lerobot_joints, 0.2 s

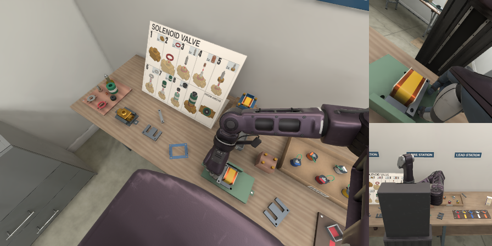R joints 88 14 -117 115 115 -69 -88, 251 -12 730, 3 -14 -99, -100 0 -3, 15, tips 14 20 104, 12 58 105, 5 36 62, -8 33 55, -17 32 50. Torso joints 530. Base. Camera 107 34 1234, 42 26 -87, 53 -85 0
{"j1.pos": 88.4, "j2.pos": 13.7, "j3.pos": -117.0, "j4.pos": 115.3, "j5.pos": 115.0, "j6.pos": -68.5, "j7.pos": -87.6, "grip.pos": 18, "thumb_x.pos": 14.0, "thumb_y.pos": 20.1, "thumb_z.pos": 104.3, "index_x.pos": 12.2, "index_y.pos": 58.4, "index_z.pos": 105.1, "middle_x.pos": 5.0, "middle_y.pos": 36.4, "middle_z.pos": 62.5, "ring_x.pos": -7.9, "ring_y.pos": 33.4, "ring_z.pos": 55.2, "little_x.pos": -17.5, "little_y.pos": 32.4, "little_z.pos": 49.9, "t1.pos": 530.3, "forward.pos": 0.0, "left.pos": 0.0, "turn_left.pos": 0.0}

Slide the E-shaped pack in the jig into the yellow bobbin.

{"j1.pos": 88.3, "j2.pos": 13.4, "j3.pos": -116.8, "j4.pos": 115.0, "j5.pos": 115.2, "j6.pos": -68.6, "j7.pos": -87.6, "grip.pos": 19, "thumb_x.pos": 12.8, "thumb_y.pos": 20.1, "thumb_z.pos": 104.3, "index_x.pos": 13.1, "index_y.pos": 58.5, "index_z.pos": 105.1, "middle_x.pos": 4.6, "middle_y.pos": 36.5, "middle_z.pos": 62.0, "ring_x.pos": -8.0, "ring_y.pos": 34.1, "ring_z.pos": 54.9, "little_x.pos": -18.2, "little_y.pos": 32.4, "little_z.pos": 50.0, "t1.pos": 530.3, "forward.pos": 0.0, "left.pos": -0.1, "turn_left.pos": 0.0}
